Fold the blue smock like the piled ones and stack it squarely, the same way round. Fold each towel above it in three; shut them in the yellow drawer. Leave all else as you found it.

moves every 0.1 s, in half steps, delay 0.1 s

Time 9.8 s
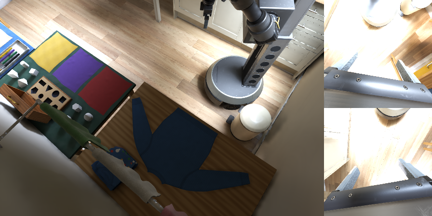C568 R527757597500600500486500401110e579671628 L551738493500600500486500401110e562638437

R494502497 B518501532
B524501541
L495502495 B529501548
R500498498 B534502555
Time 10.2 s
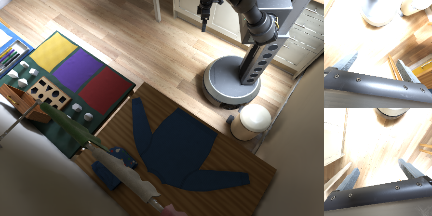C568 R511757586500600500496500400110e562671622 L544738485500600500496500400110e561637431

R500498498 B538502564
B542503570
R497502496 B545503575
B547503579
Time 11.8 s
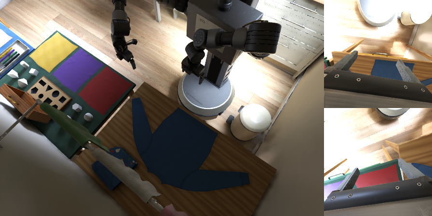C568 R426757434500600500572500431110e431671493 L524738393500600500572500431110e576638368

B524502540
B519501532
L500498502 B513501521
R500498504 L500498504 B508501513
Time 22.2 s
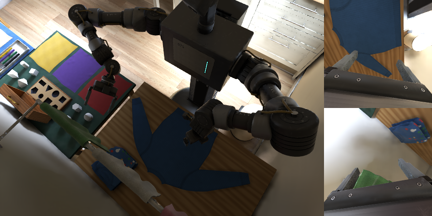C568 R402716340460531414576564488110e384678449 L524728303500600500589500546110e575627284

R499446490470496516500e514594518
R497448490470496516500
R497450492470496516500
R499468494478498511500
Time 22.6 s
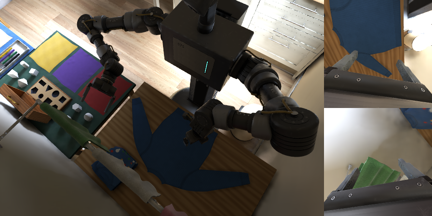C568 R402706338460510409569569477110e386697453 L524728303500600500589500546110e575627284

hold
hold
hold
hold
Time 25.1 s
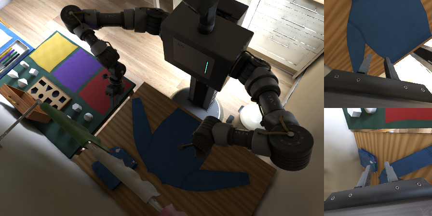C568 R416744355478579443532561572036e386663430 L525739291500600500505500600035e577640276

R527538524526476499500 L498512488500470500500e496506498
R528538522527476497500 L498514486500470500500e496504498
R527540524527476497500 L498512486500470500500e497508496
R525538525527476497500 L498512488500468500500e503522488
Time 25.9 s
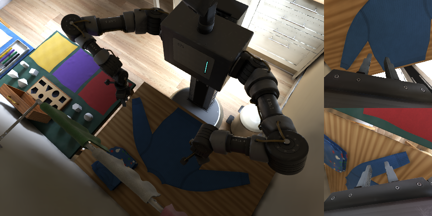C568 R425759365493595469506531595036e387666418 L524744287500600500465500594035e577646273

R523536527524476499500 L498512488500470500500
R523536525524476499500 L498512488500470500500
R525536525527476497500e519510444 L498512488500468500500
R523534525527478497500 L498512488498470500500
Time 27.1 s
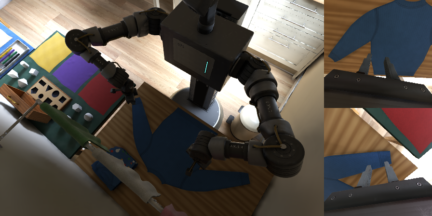C568 R434772374500600500477500597036e391670403 L524748282500600500433500574035e577651272

R506568547e485574524
R507558537e489574527
R504538519
R501524504
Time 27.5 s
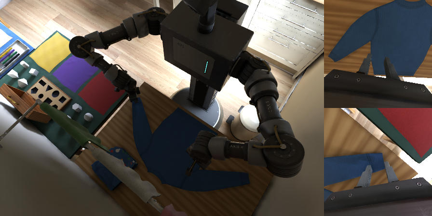C568 R435785383500600500477500597036e389684407 L523748282500600500433500574035e577650271

R500518500
R500518500
R500520500
R500516500
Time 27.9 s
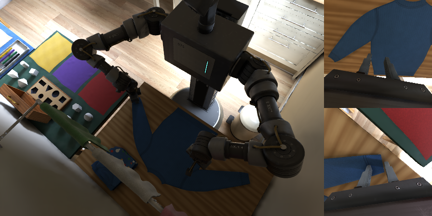C568 R436790383500600500477500597036e389689408 L524748282500600500433500574035e577650271

hold
hold
hold
R500510502502500498497
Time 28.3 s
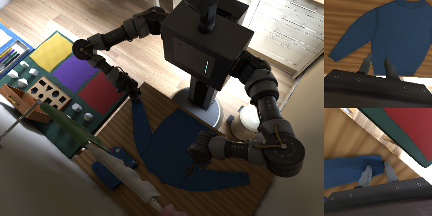C568 R436790383500600499477501597036e389690408 L524748282500600500433500574035e577650271

hold
R500508500
R500508502502500500497
hold
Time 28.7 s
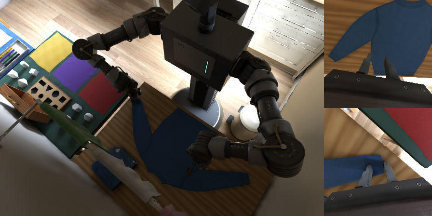C568 R436790383500600499477501597033e389690409 L524748282500600500433500574035e577651271

R500508504502500500497
hold
R500508504504500500497
hold
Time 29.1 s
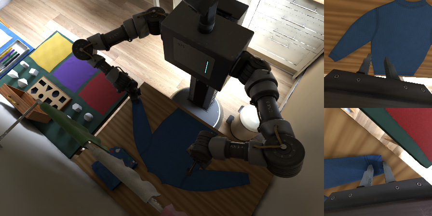C568 R436790383500600498477502597028e389690408 L524748282500600500433500574035e577650271

R498508504504500500497
R497508506502500500500
R497508506502500500497
hold
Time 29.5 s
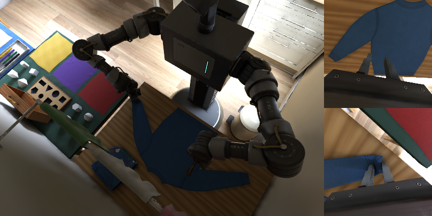C568 R436790383500600499477501597023e389690408 L524748282500600500433500574035e577650271

R500508504502500500497
L498500500
R500508504502500500497
hold
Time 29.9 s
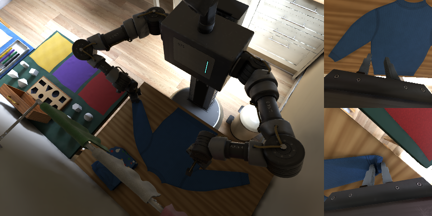C568 R436790383500600499477501597018e389690408 L524748282500600500433500574035e577650271

R500508504504500500497
hold
R500510504502500500497
hold
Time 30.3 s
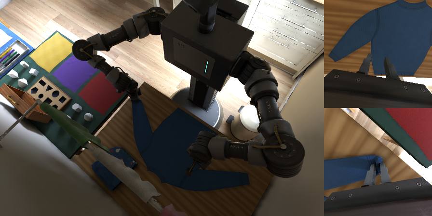C568 R436790383500600499477501597014e389690408 L524748282500600500433500574035e577650271

R499508506502500498497
hold
R497510506502500500497
hold
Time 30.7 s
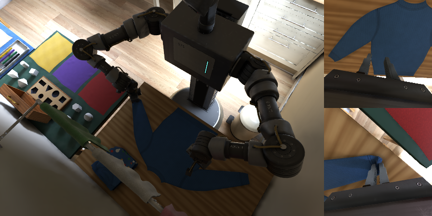C568 R436790383500600499477501597009e389690408 L524748282500600500433500574035e577650271

hold
hold
R498508504
hold
hold
R500506504
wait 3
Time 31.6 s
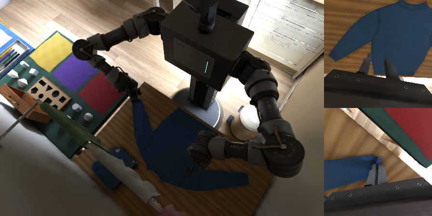C568 R436790383500600499477501597004e389690408 L524748282500600500433500574035e577650272

R498504502
hold
hold
R500504502
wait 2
R511466495500488500497
R524430487500478500500
R535414478498472500500
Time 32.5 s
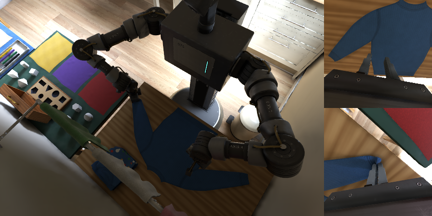C568 R436789383500600500475500597004e389688407 L523748282500600500433500574035e577650272

R539426477498472500500e522438450
R544434473498472500500e527440447
R546442471498472500500e531442443
R550448470498472500500
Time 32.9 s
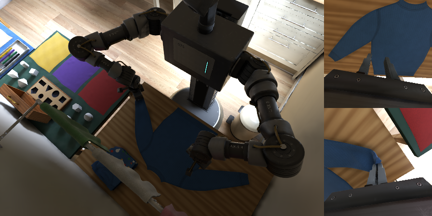C568 R444773378500600498457502590003e393675398 L524748282500600500433500574035e577651272

R555452467498472500500
R557458467498472498500
R559460463496472498500
R563466464496472498500
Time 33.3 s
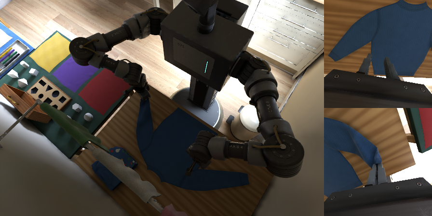C568 R454763372501600497440503580003e401666386 L524748282500600500433500574035e577650272

R565470462496472500500
R567476460498472500500
R568480458498472500500
R568486458498472500500e561486449
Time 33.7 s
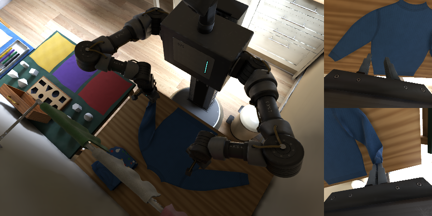C568 R467757364502600495426505567003e412660375 L523748282500600500433500574035e577650272

R567490460496472500500e560488453
R569496460496472498500e558496457
R570500458496472498500
R568506458496472500500
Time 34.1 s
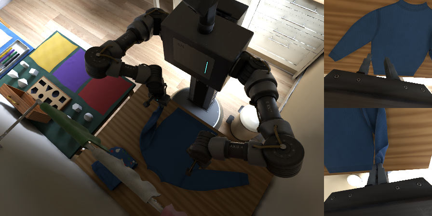C568 R481754356504600494414507551003e425658365 L524748282500600500433500574035e577651272

R567510460496474500500
R567516460496472500500
R565520462496472500500
R563526464496472500500
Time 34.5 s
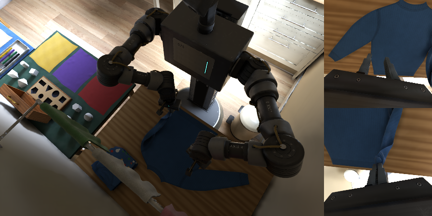C568 R494756349505600493407507536003e437661357 L524748281500600500433500574035e577651272

R559530465496474500500
R557536467498472500500e549526476
R555538467498472498500
R552544470496472498500
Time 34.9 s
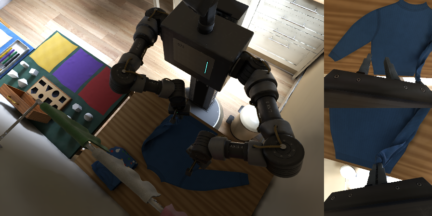C568 R508762340507599492401508514003e449667351 L524748282500600500433500574035e577651272

R548548472496472500500
R543556475496472500500
R541560475496472500500e532572488
R537572478496474500500e519608496
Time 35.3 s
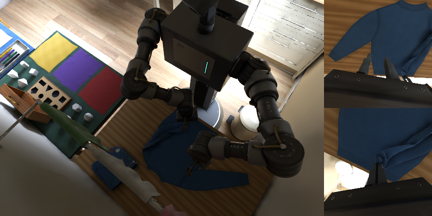C568 R518772334509599492401508494003e458675347 L524748282500600500433500574035e577651272

R532576482496474500500e514620504
R519552490e509576505
R506522497498492500500e500530504
hold
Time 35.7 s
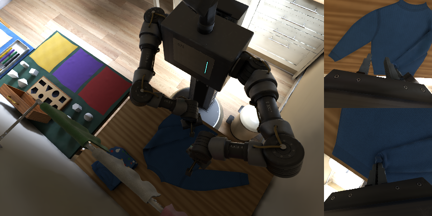C568 R524786331511599492403509478003e462695347 L523748281500600500433500574035e577651272

hold
hold
hold
R502500500500500500533
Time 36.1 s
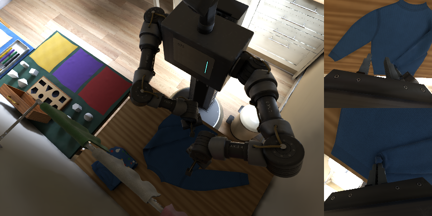C568 R524786331511599492403509477003e461695347 L524748282500600500433500574035e577651272

R504500500
R506500501
R504500502
R504500502
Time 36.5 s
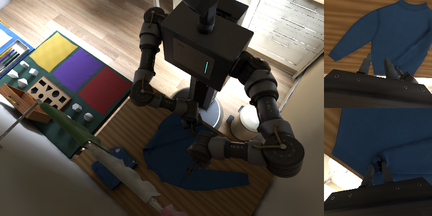C568 R525786331511599492403509477022e462695347 L524748282500600500433500574035e577651272

R504496500
R504480500
R502462502
R502452502
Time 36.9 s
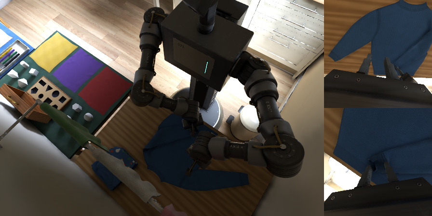C568 R525785331511599492403509477036e462694347 L524748281500600500433500574035e577651272

R496452501500502500500
R470458500500508502500
R440464499500516504500
R422470496501520504500
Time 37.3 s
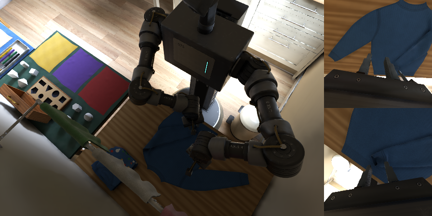C568 R524775331510599491403508479036e460688347 L524748282500600500433500574035e577651272

R418470496501522504500e444456515 Le500500500
R418470496501522504500e452440516
R420468496499520506500e451446518
R422470498501520506500
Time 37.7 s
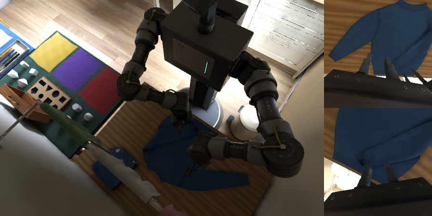C568 R507769330506599490400505493036e449679350 L523748282500600500433500574035e577651272

R420470498501520506500
R418470496501520504500e454450527
R420472496500520504500e456444529
R416480494498522504500
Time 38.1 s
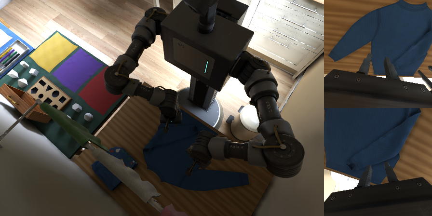C568 R494764330501599490400502506036e438671354 L524748282500600500433500574035e577651272

R414492493496524503500
R408500491494526503500
R406500490493524505500
R408500491494524503500
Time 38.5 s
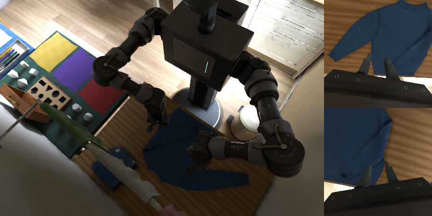C568 R476760328497599488402500522036e427666361 L524748282500600500433500574035e577651272

R411500489492524503500
R410500491492526503500
R408500493493524505500
R406498490493524505500
